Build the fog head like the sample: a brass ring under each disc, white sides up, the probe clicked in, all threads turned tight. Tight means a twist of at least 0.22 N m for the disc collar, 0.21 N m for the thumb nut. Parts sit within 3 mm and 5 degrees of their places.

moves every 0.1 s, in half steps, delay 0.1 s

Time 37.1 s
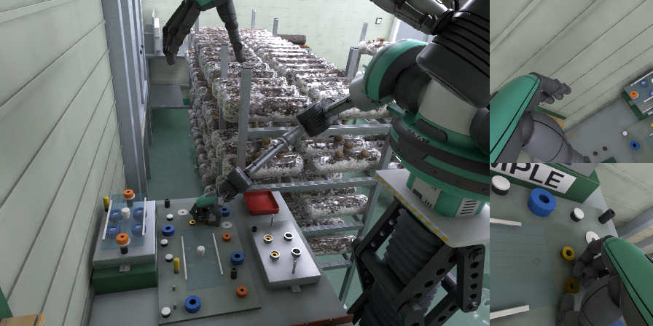C529 R479679466500600500407500538015t517526607i517568607m507543574r490540566l479539559e563595506 L486529396501600500597499523096t515512623i521394624m504394625r487393622l472396602e566513345

R500500500
hold
hold
hold
Rt500503500i500496500
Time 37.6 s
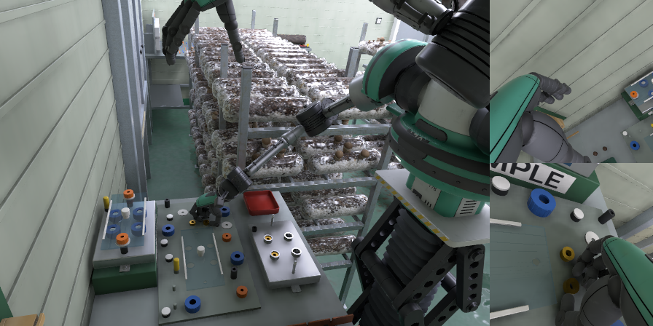C529 R479679466500600500407500537014t517526607i517568608m507543574r490540566l479539559e563595506 L485529396501600500597499523096t515512623i521394624m504394625r487393622l472396602e566513345

Rt500505500i500495500
Ri501495500
Ri501495500
Ri500495500
Rt500499499i500498499
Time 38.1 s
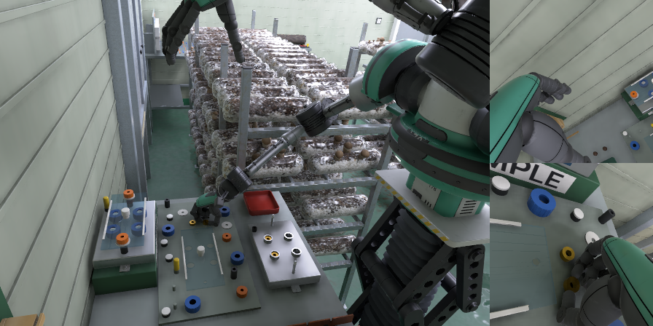C529 R478679466500600500407500538008t517530607i518563608m507543574r490540566l479539559e563595506 L485529396501600500597499523096t515512623i521394624m504394625r487393622l472396602e566513345

Rt501502498i501497498m500500498r500500498l500501498
Rt501505497i501495497m500500497r500500497l501500497
R500498500m500500497l501500497
R500490500t500507497i501493497m500500497r500500497l501501497
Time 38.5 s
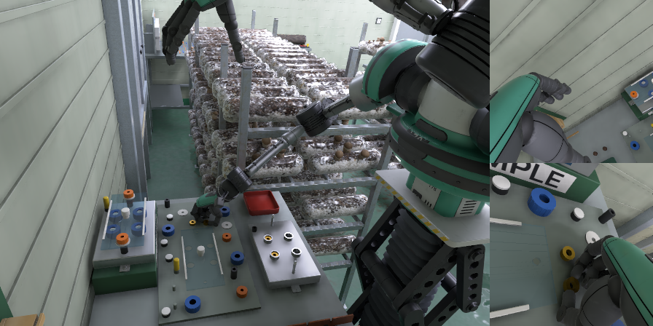C529 R479679466501600500407501537007t518531606i518562607m507543572r490540563l479539557e563595506 L485529396501600500597499523096t515512623i521394624m504394625r487393622l472396602e566513345

R504480499m500500497r500500497l501500498
R517472492m500500497l500500498
R534468482i501492497m500500497r500500497l500500498
R556468471500502500500
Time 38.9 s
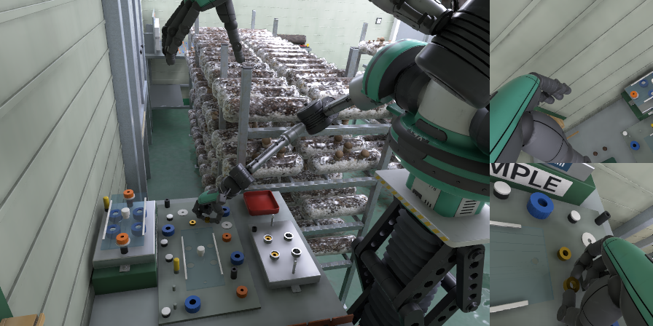C529 R483673464500600500407500538006t518531606i518562608m507543567r490540560l479540554e564594509 L485529396501600500597499523096t515512623i521394624m504394625r487393622l472396602e566513345

R573472463m500500497r500501497l500501498
R584480456500502500500
R591484453m500500497l500501498
R593486451m500501498r499501499
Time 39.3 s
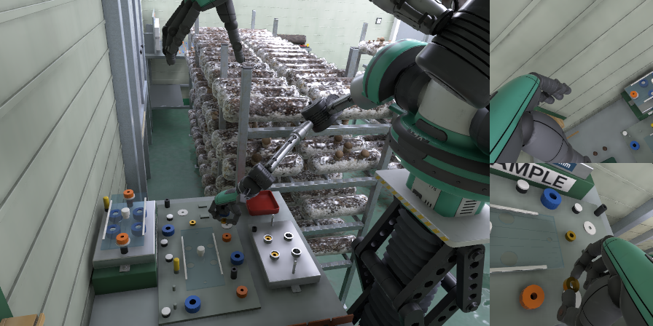C529 R501669454499600500408500539006t518531606i518562608m507544564r490541557l479541552e569594513 L485529396501600500597499523096t515512623i521394624m504394625r487393622l472396602e566513345

R593488453500502498500e516508502
R593490453e513512496
R593492453t500506497m500501499r500501499l500501500
R593496451500502500500
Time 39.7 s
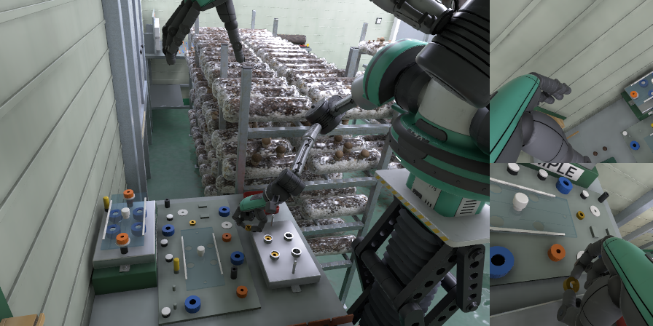C529 R518667446500600500408500540007t518531606i518562608m507545563r490542557l478541551e573597513 L485529396501600500597499523096t515512623i521394624m504394625r487393622l472396602e566513345

R591496451
R593498451
R591498453
R580502460500502498500e516528472
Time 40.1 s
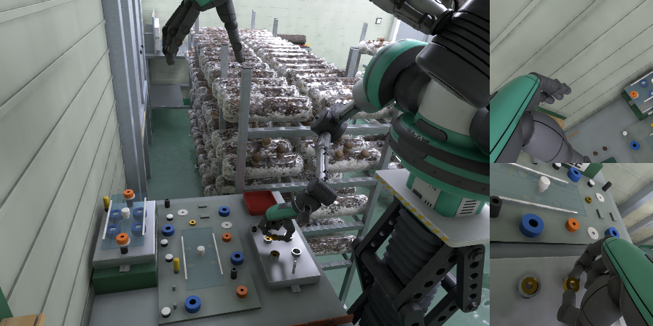C529 R537666436499600500409499541007t517531606i518562608m507545563r490542556l478542551e578603508 L485529396501600500597499523096t515512623i521394624m504394625r487393622l472396602e566513345

R565504466
R548506474
R532508484
R517508492
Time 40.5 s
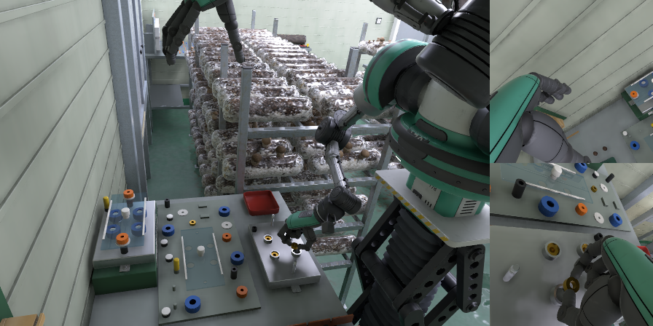C529 R548668430500600500409500541007t517531606i518562608m507545563r490542556l478542551e581608504 L485529396501600500597499523096t515512623i521394624m504394625r487393622l472396602e566513345

hold
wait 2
R498500502
R498504502
R500506502
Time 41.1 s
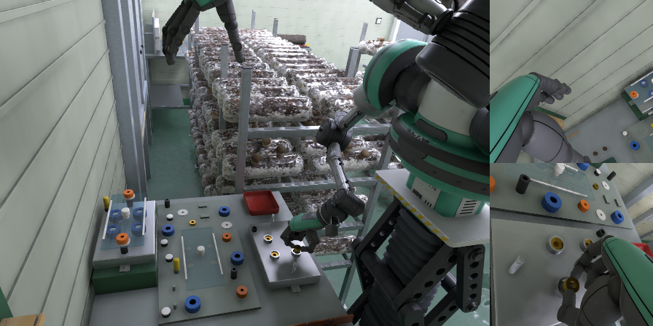C529 R548668430500600500409500541007t517531606i518562608m507545563r490542556l478542551e581608503 L485529396501600500597499523096t515512623i521394624m504394625r487393622l472396602e566513345

R500506502
R500506502
R500506500
R500506500
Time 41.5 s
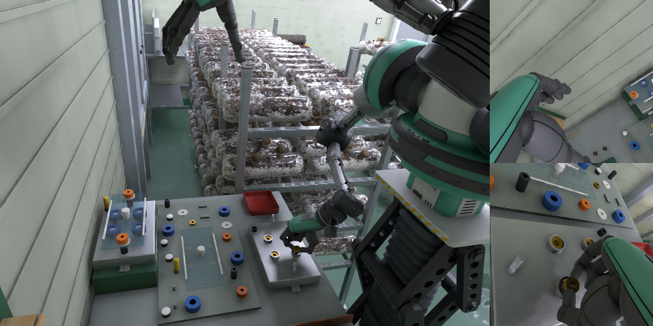C529 R548670430500600500409500541007t517531606i518562608m507545563r490542556l478542551e581608503 L485529396501600500597499523096t515512623i521394624m504394625r487393622l472396602e566513345

R500506500
R500506500t501505498i502492496r500501499
R500500500
hold
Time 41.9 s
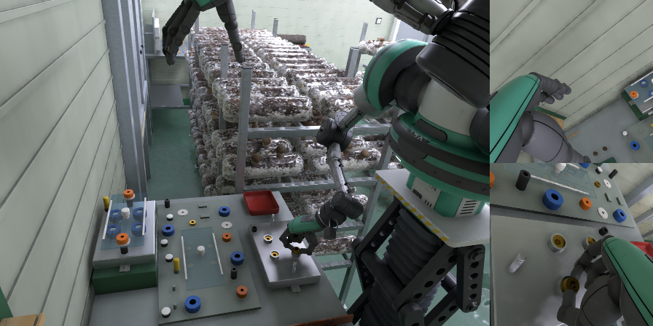C529 R548671430500600500409500541007t518531607i518561608m507545563r490543556l478542551e581608503 L486529396501600500597499523096t515512623i521394624m504394625r487393622l472396602e566513345

hold
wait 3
Rt500505498i501493497
Rt500502499i500497499
R500498500t500499500i500501500
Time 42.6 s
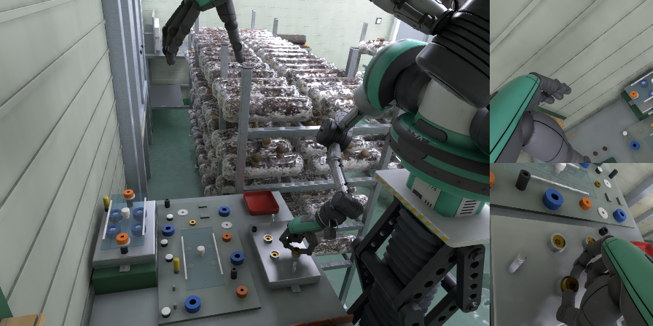C529 R548670430500600500409500541007t518531607i519561608m507545563r490543556l478542551e581608503 L485529396501600500597499523096t515512623i521394624m504394625r487393622l472396602e566513345

hold
Rt500498500i500502500
Rt500497500i500502500
Rt499495500i499505500m500499502r500499502l500499501
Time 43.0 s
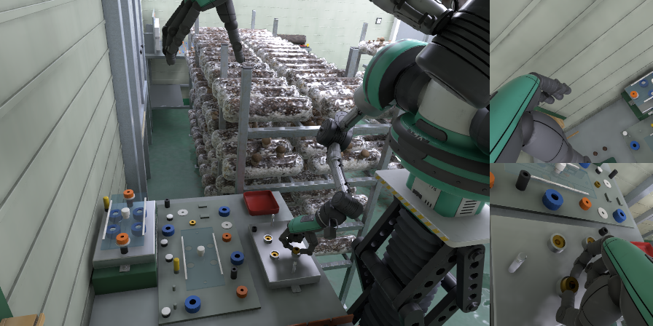C529 R548670430500600500409500541011t518529607i519564608m507545563r490543556l478542551e581608503 L485529396501600500597499523096t515512623i521394624m504394625r487393622l472396602e566513345

Ri499505500m500499506r500498504l501498503
Rm500498507r500499503l501498506
Rm500499507r500499506l500500504
Rm500500506l500499502
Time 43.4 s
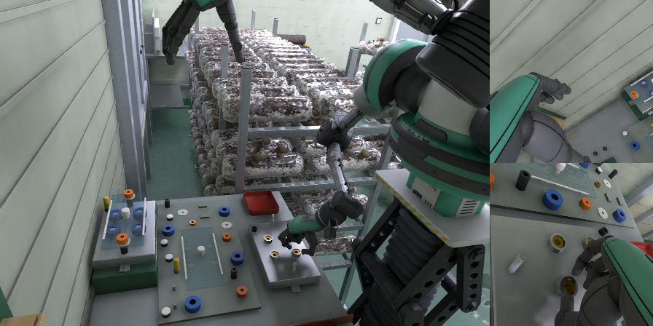C529 R548670430500600500409500541016t517525607i518568608m507543569r490541559l479540555e581608503 L485529396501600500597499523096t515512623i521394624m504394625r487393622l472396602e566513345

R496492501r500500504l500500502
R487482504500496500500r500500502
R466480514500494500500r500500502
R447486524500490500500l501500501
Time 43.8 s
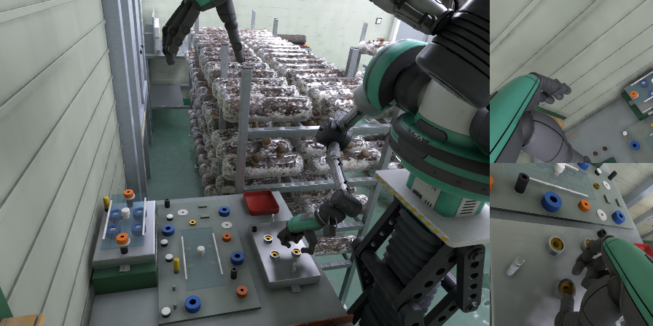C529 R546668431500600500408500540016t517525607i518569608m507544574r490541564l478540558e580606505 L485529396501600500597499523096t515512623i521394624m504394625r487393622l472396602e566513345

R425490533500488502500
R408494539500486502500r500499501l500500501
R400496542500486500500l500499501
R400498542500486500500e468458526
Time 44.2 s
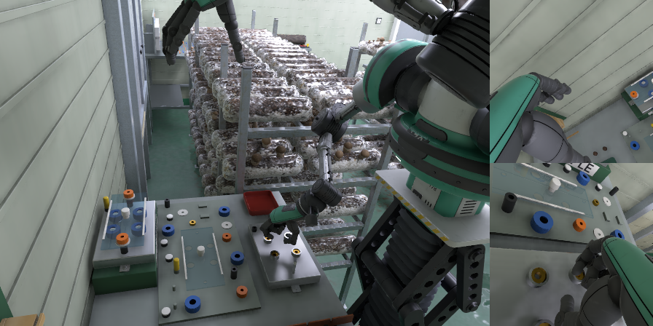C529 R529667438500600500405500532017t517525607i518569608m507544574r490540566l478540559e575599511 L485529396501600500597499523096t515512623i521394624m504394625r487393622l472396602e566513345

R402500542500486500500
R400502542500484502500
R400504542500484502500
R400504542500486502500
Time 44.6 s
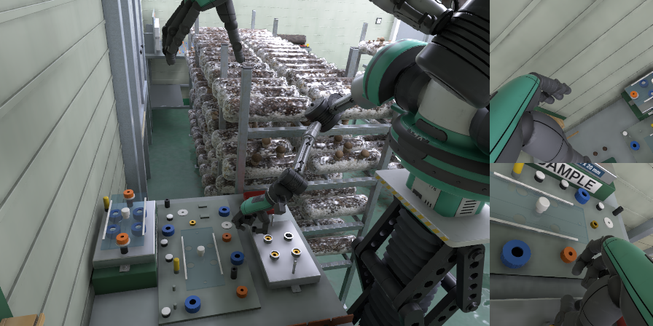C529 R506667448500600500402500520017t517525607i518569608m507544574r490540566l478539559e570592515 L485529396501600500597499523096t515512623i521394624m504394625r487393622l472396602e566513345

R402506542500486500500
R402508540500486500500
R400510540500484502500
R402512540500484502500e468490482
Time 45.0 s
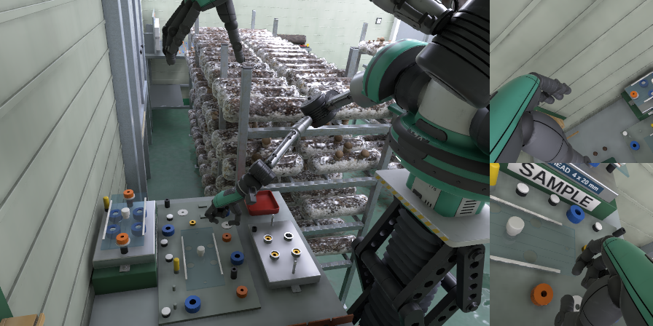C529 R485669457500600501400500509017t517525607i518569608m507544574r490540566l478539559e565590513 L485529396501600500597499523096t515512623i521394624m504394625r487393622l472396602e566513345

R413516537500486502500
R426518529500490502500
R447522522500492502500
R466522512500494502500
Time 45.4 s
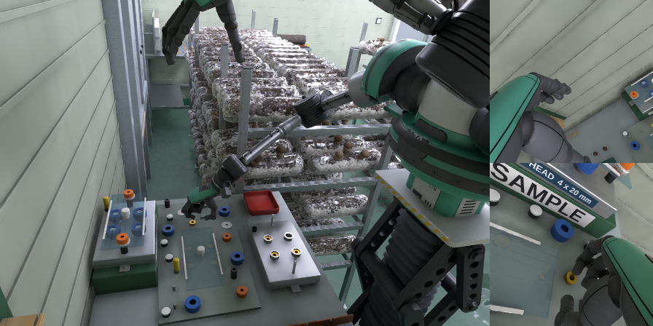C529 R469673463500600500400500501017t517525607i518569608m507544574r490540566l478539559e558590508 L485529396501600500597499523096t515512623i521394624m504394625r487393622l472396602e566513345

R485516506
hold
R502502500500500500500
hold
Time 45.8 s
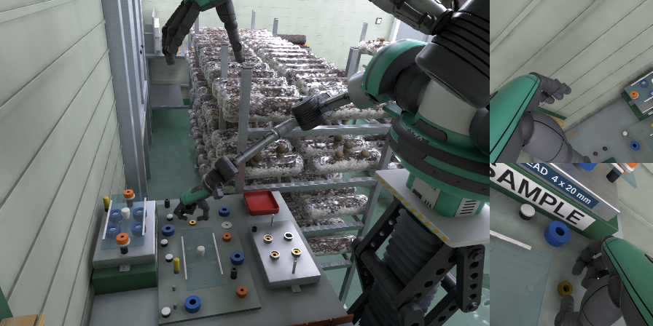C529 R467675464499600500400499500017t517525607i518569608m507544574r490540566l478539559e558590506 L485529396501600500597499523096t515512623i521394624m504394625r487393622l472396602e566513345

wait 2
R500502500
R500504500500498500500
R500506500
R500506500
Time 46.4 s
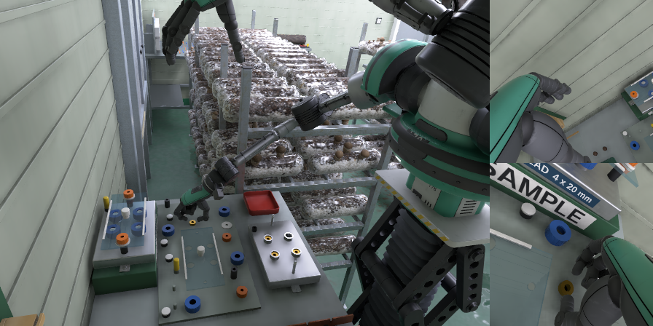C529 R468676464500600500400500499017t517525607i518569608m507544574r490540566l478539559e557591506 L485529396501600500597499523096t515512623i521394624m504394625r487393622l472396602e566513345

R500506500
R502508500
R500508500
R500508500
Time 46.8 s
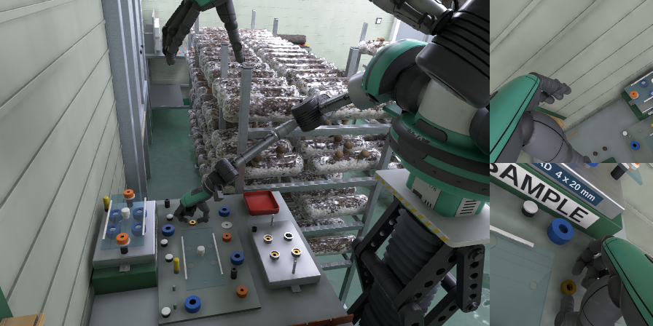C529 R468677464500600500400500499017t517525607i518569608m507544574r490540566l478539559e557591505 L485529396501600500597499523096t515512623i521394624m504394625r487393622l472396602e566513345

R500506500
hold
R500504500
hold
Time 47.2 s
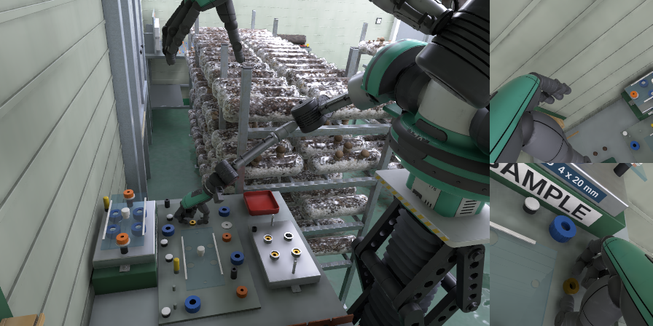C529 R468678464500600500400500499017t517525607i518569608m507544574r490540566l478539559e557592504 L485529396501600500597499523096t515512623i521394624m504394625r487393622l472396602e566513345

R500504500
R500504500
R502504500i499501500
R500500500i499501500
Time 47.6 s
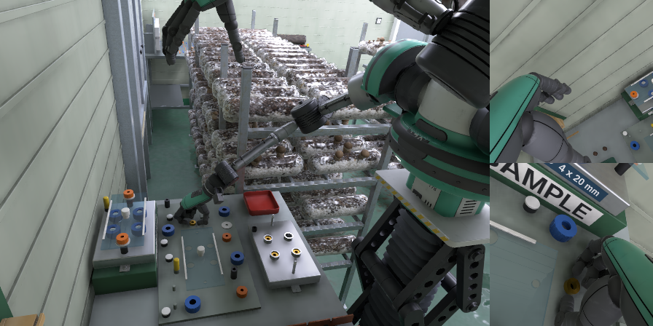C529 R468679464499600500400499499016t517525607i517569608m507544574r490540566l478539559e557592504 L486529396501600500597499523096t515512623i521394624m504394625r487393622l472396602e566513345

hold
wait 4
R502500500t500504499i500496500
Rt500505499
Rt500505500i500495500
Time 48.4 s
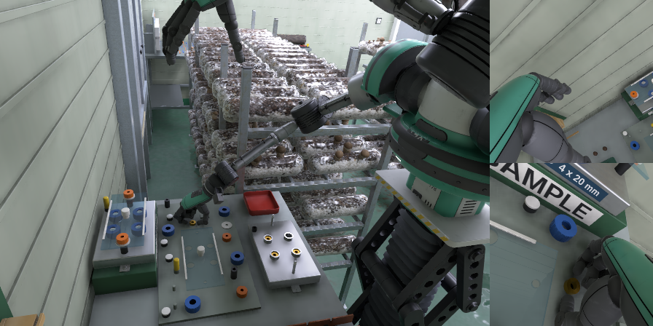C529 R468679464500600500400500499014t517526606i517567608m507544574r490540566l478539559e557592504 L485529396501600500597499523096t515512623i521394624m504394625r487393622l472396602e566513345

Ri500495500
Ri500495500
Rt500501500i500495500
Rt500499499i500499499
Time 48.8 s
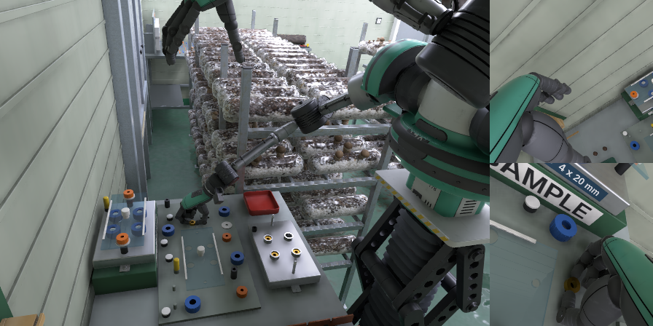C529 R468679464500600500400500499008t517530607i518562608m507544574r490540566l478539559e557592504 L485529396501600500597499523096t515512623i521394624m504394625r487393622l472396602e566513345

Rt501502498i501497498m500500498r500501498l500501499
R500500500t501505497i501495497m500500497r500500497l501500497
Rm500500497r500500497l501501497
R500496500t500506498i501493498m500500497r500500497
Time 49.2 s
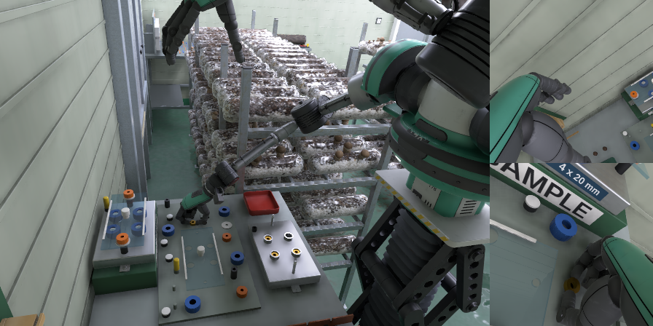C529 R468679465500600500400500499007t518531606i518562607m507544571r490540563l479539557e557592504 L485529396501600500597499523096t515512623i521394624m504394625r487393622l472396602e566513345

R500488500500502500500m500500497r500500497l501501498
R506480499500506500500i501492497m500500497r500500497l500500498
R525474493500510500500m500500497r500500497l500500498
R548472490500512498500
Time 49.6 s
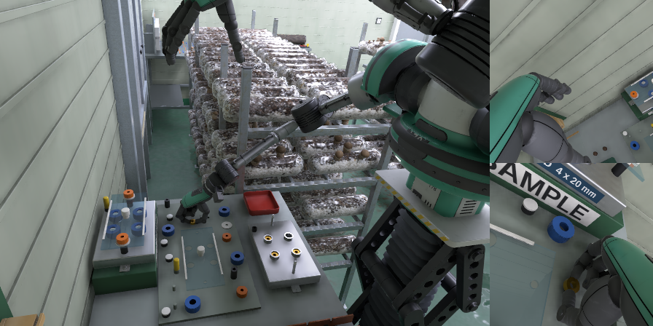C529 R469677464500600500400500501007t518531606i518562608m507544568r490540560l479540555e559591506 L485529396501600500597499523096t515512623i521394624m504394625r487393622l472396602e566513345

R568470484500518498500m500500497r500501497l500501498
R583470482500522500500
R595470480500524500500
R601474478500524498500m500501498r499501499l500501498
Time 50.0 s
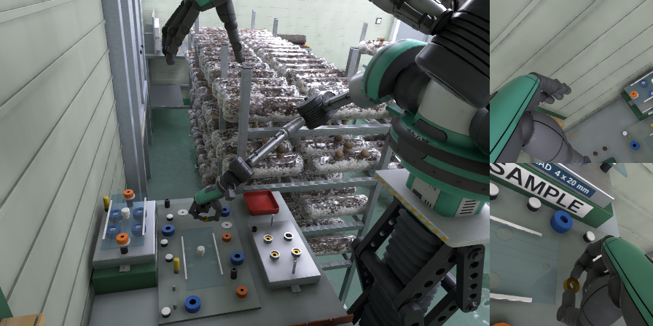C529 R486670460499600500401499517007t518531606i518562608m507544565r490541557l479541552e566590514 L485529396501600500597499523096t515512623i521394624m504394625r487393622l472396602e566513345

R604476477500524498500e526496521
R604478475500526498500e522498517
R604480475500526498500r500501499
R604484475500526498500
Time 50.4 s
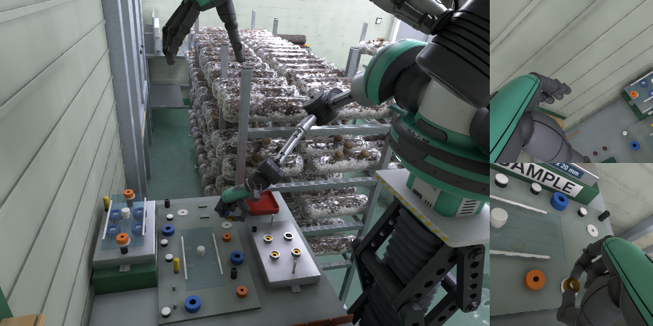C529 R504665456499600500405499532007t518531606i518562608m507545563r490542557l478542551e571590518 L485529396501600500597499523096t515512623i521394624m504394625r487393622l472396602e566513345

R604488477500524498500
R606490475500524498500
R608496475500526498500
R602502476500526498500e523534481
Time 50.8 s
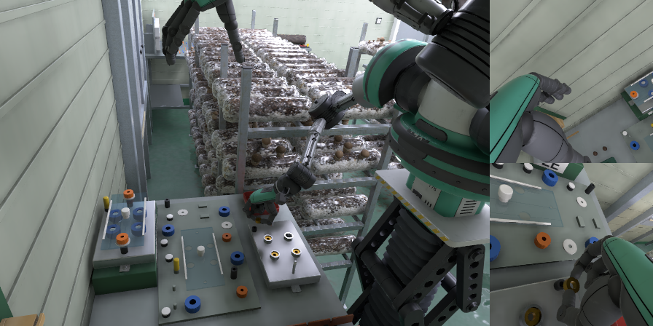C529 R528662450499600500414499551007t518531606i518562608m507545563r490542556l478542551e577595517 L485529396501600500597499523096t515512623i521394624m504394625r487393622l472396602e566513345

R587512479500522498500
R569520482500518498500
R544526489500514498500
R523526495502508498500
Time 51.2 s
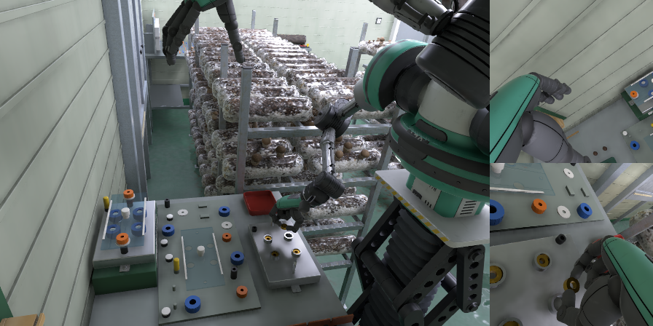C529 R543666447499600499422500562007t518531606i518562608m507545563r490542556l478542551e582601513 L485529396501600500597499523096t515512623i521394624m504394625r487393622l472396602e566513345

R510516497
R502506500500502498500
R500500500
hold
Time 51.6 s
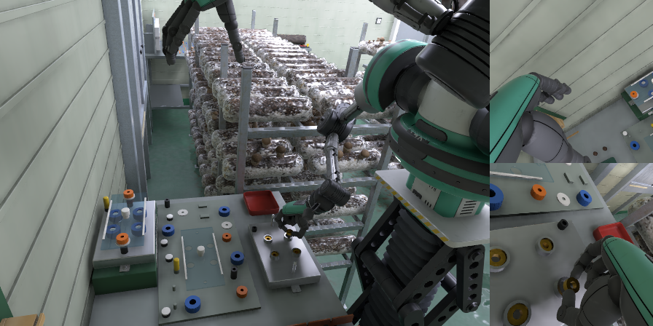C529 R544668446501600500423501564007t518531606i518562608m507545563r490542556l478542551e582603512 L485529396501600500597499523096t515512623i521394624m504394625r487393622l472396602e566513345

R500500500
R500504500
R500508502
R500510500
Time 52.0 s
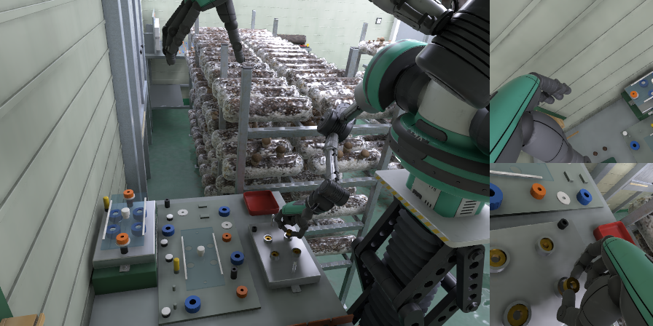C529 R544669446501600500423501564007t518531606i518562608m507545563r490542556l478542551e583603512 L485529396501600500597499523096t515512623i521394624m504394625r487393622l472396602e566513345

R500508500
R500506500
R500506500
R500504500
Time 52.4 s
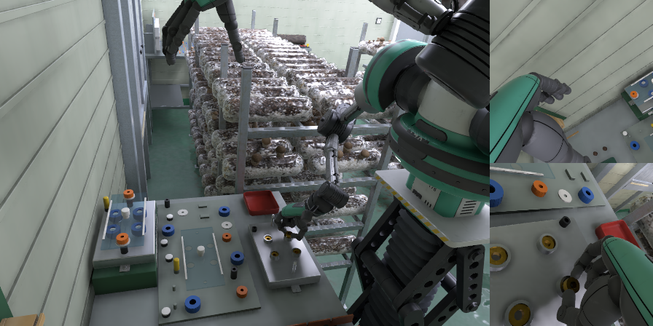C529 R544670447501600500423501564007t518531606i518562608m507545563r490542556l478542551e583603511 L485529396501600500597499523096t515512623i521394624m504394625r487393622l472396602e566513345

R500500500
hold
hold
hold
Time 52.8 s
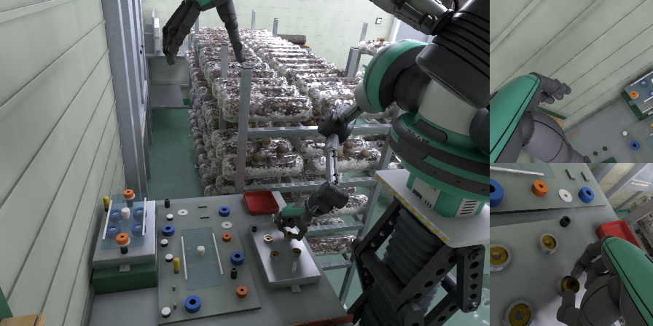C529 R544670446501600500423501564007t518531606i518562608m507545563r490542556l478542551e583603511 L485529396501600500597499523096t515512623i521394624m504394625r487393622l472396602e566513345

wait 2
Rt499504498i501493496r500501500
Rt500502500i501497499
R500498500t500499500i500501500r500499500
Rr500499500
Rt500498500i499502500
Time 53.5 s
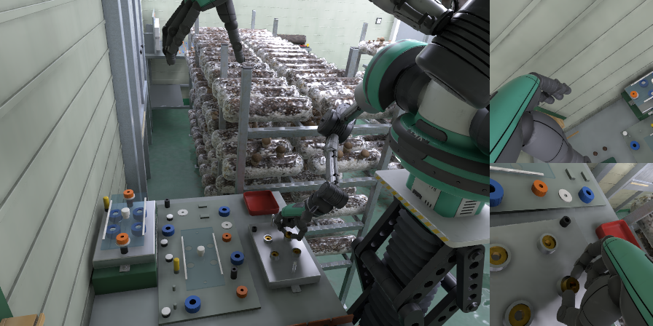C529 R544670447501600500423501564009t518530607i518563608m507545563r490542556l478542551e583603511 L485529396501600500597499523096t515512623i521394624m504394625r487393622l472396602e566513345

R500500500t500497500i500502500
Rt500496500i500505500m500499504r500499502l500499501
Rm500499506r500499506l501498505
Rm500500506l500499504
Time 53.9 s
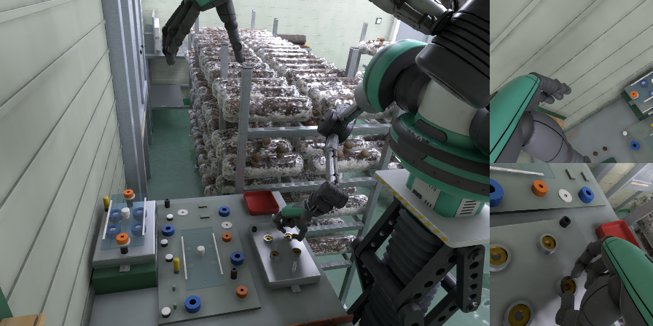C529 R544670447501600500423501564014t518526607i518567608m507544566r490541558l478541552e583603511 L485529396501600500597499523096t515512623i521394624m504394625r487393622l472396602e566513345

Rt499500500m499500506l501498504
R500498500m499500505r500500502l500499504
R498490498r500500502l501499504
R495478495m500500502r500500502
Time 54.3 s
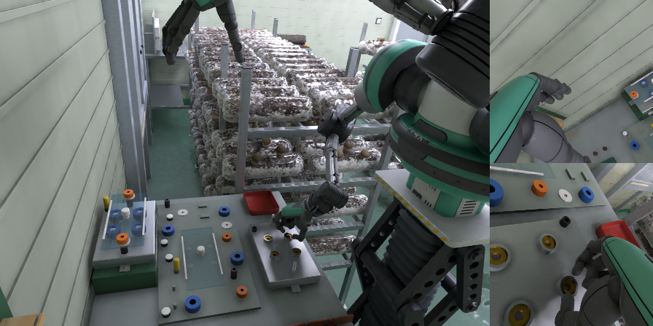C529 R544670447501600500423501564015t517526607i518568608m506544573r490541563l479539557e583603511 L485529396501600500597499523096t515512623i521394624m504394625r487393622l472396602e566513345

R484466486500500502500r500500502
R475458477r500500502
R469456472
R467458472r500499501
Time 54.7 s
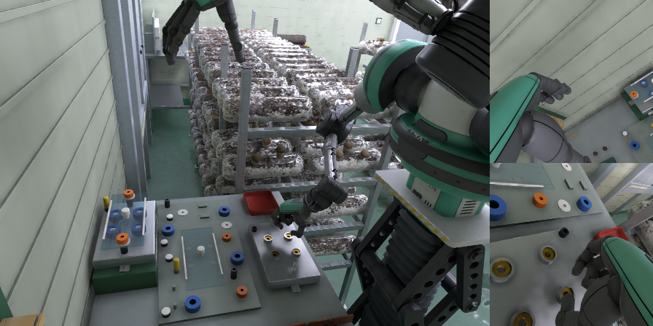C529 R539662442500600500423500564015t517526607i518568608m506544574r490541565l479539559e580604509 L485529396501600500597499523096t515512623i521394624m504394625r487393622l472396602e566513345

R473466476
R478476481
R489488491
R497496496
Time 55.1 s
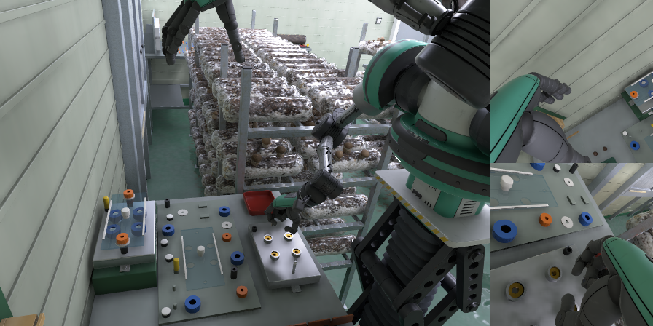C529 R535656438500600500423500564015t517526607i518568608m506544574r490540566l479539559e577606505 L485529396501600500597499523096t515512623i521394624m504394625r487393622l472396602e566513345

hold
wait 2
Rt501498503i499503504
Rt501489513i497514514
Rt500475517i497528516
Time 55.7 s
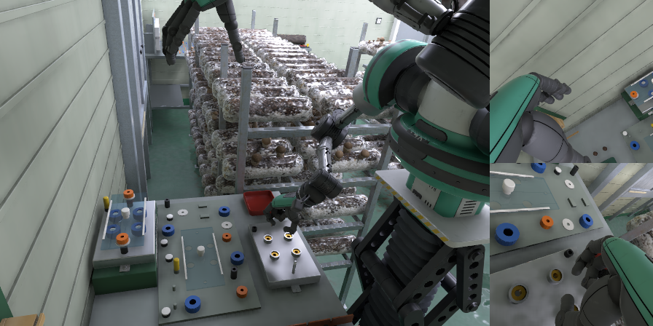C529 R535656438500600500423500564020t518523611i516573615m506544574r490540566l479539559e577606504 L485529396501600500597499523096t515512623i521394624m504394625r487393622l472396602e566513345

Rt498467513i499531510
Rt499474504i501519502
Rt498487499i501509498
Rt498494499
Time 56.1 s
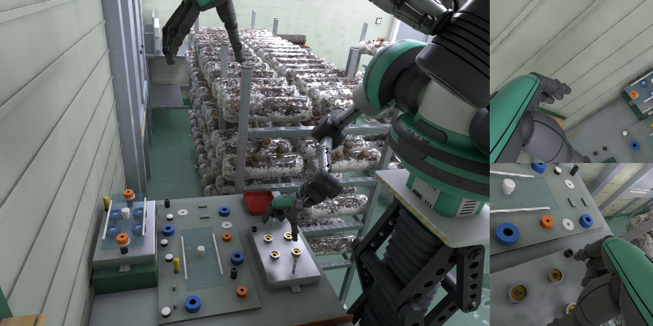C529 R535656438500600500423500564067t516490624i515601625m506544574r490540566l479539559e577606504 L485529396501600500597499523096t515512623i521394624m504394625r487393622l472396602e566513345

Rt499497499
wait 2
R496496498500494500500t500511501i500496500
R493492493500490502500t500517502i500490500
R485492488500486502500t500517501i500491500
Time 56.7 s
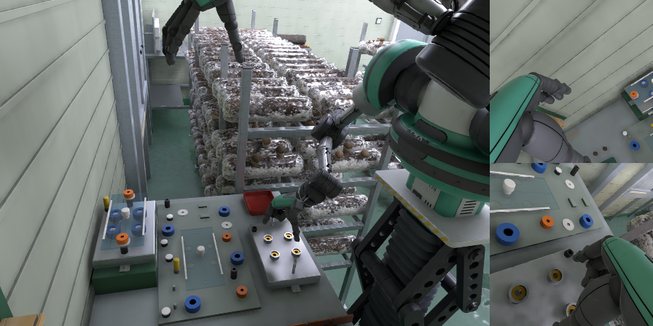C529 R534656438500600500421500562062t515494624i515597626m506544574r490540566l479539559e576605505 L485529396501600500597499523096t515512623i521394624m504394625r487393622l472396602e566513345

R478496481500482500500t500514500
R471498476500476500500t500512500i500494499
R468502470500472500500t500512500i500490499e474490495
R466504469500472500500t500511500i500489500
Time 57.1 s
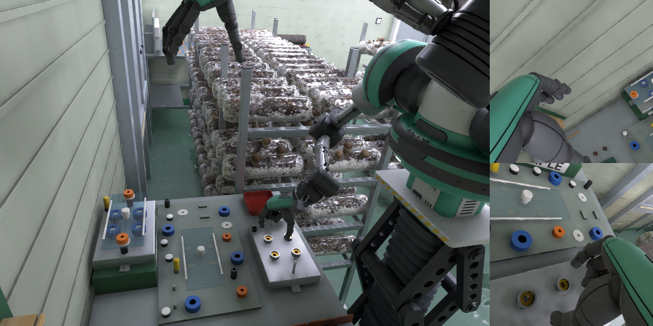C529 R529656433500600500412500548036t515514624i515585625m506544574r490540566l479539559e572604504 L485529396501600500597499523096t515512623i521394624m504394625r487393622l472396602e566513345

R466506469500472500500t500510500i500488500
R466506469500470502500t500508500i500488500
R466508469500470502500t500498500i500498500
R466508469498470500500t500504499i500494499m500500499r500500499
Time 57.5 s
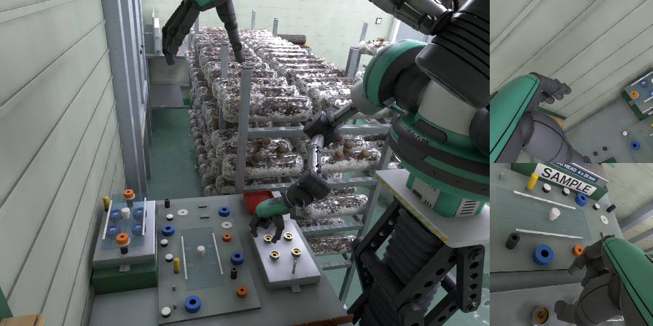C529 R522657427499600501405499530020t515523624i515572625m506544574r490540566l479539559e568603502 L485529396501600500597499523096t515512623i521394624m504394625r487393622l472396602e566513345

R468508470498470500500t500502500i500496500m500500501r500501500
R465510471498472502500
R465512471500472502500i500499500m500500501r500500501
R466510469500470500500t500506499i500494499m500500499r500500499l500500499
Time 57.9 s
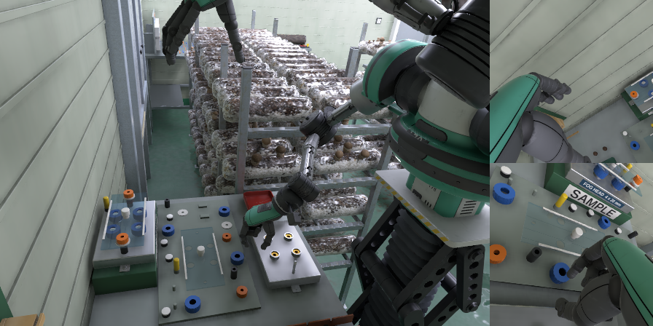C529 R515659421500600500401500510017t515525624i516569625m506544574r490541566l479539559e565601500 L485529396501600500597499523096t515512623i521394624m504394625r487393622l472396602e566513345

R468512470500470500500t500501500i500498500m501500500r499500500l500500501
R468514470498470500500t500505499i500494499m500500499r500500499l500500499e479490489
R469514472498472502500t500498501i499502501m500500501r500500501l500500501e479490489
R473512476500476502500
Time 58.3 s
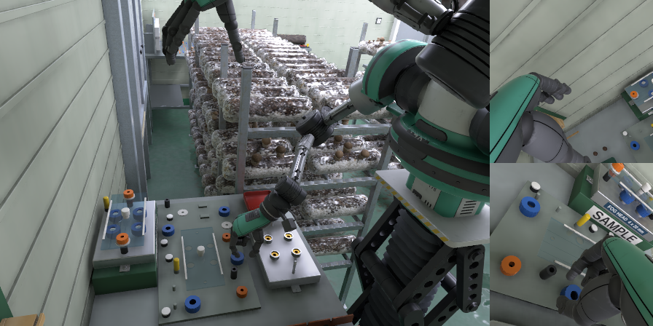C529 R507663414500600500401500486011t515528624i516565625m506544574r490540565l479539559e561600498 L485529396501600500597499523096t515512623i521394624m504394625r487393622l472396602e566513345

R478514481500478500500
R484512486498484500500t500499500i500501500
R491510491498488500500
R497506496
